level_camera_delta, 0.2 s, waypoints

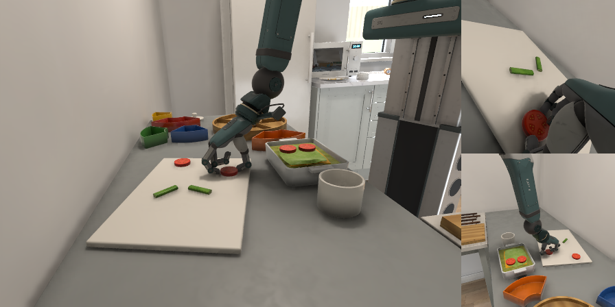R -18 275 582, 2 99 -11, -97 0 -23, 25, tips 16 19 107, 16 74 107, 6 44 71. Base. Camera 283, -2 36 93, 100 4 0

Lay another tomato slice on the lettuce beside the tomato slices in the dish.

R533500506497503498499t500500500i500500500m500500500
